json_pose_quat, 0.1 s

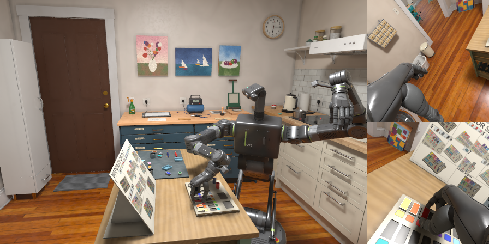R 683 -198 34, 19 3 -98, 54 -84 8, 14, tips 16 27 124, 15 67 125, 6 45 63, -10 43 56, -22 41 51. L 414 343 398, 0 0 -100, -100 0 0, 96, tips 15 12 123, 21 -106 124, 4 -106 125, -13 -107 122, -28 -104 102. Base. Camera 1556 90 632, -90 -38 -23, -39 92 0
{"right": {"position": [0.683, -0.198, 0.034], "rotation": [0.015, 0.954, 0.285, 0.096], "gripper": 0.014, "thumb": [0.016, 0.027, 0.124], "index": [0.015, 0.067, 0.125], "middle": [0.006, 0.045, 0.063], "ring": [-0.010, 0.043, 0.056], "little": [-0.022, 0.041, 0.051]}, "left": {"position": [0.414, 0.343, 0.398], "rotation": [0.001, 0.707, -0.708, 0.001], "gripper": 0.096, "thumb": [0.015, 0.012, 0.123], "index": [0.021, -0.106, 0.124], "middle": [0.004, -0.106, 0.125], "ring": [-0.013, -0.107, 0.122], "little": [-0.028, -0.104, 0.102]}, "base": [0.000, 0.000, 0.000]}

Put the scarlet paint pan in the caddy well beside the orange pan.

{"right": {"position": [0.685, -0.198, 0.032], "rotation": [-0.013, 0.956, 0.284, 0.067], "gripper": 0.000, "thumb": [0.017, 0.039, 0.121], "index": [0.017, 0.056, 0.122], "ring": [-0.010, 0.042, 0.056], "little": [-0.021, 0.041, 0.051]}, "left": {"position": [0.414, 0.343, 0.397]}}
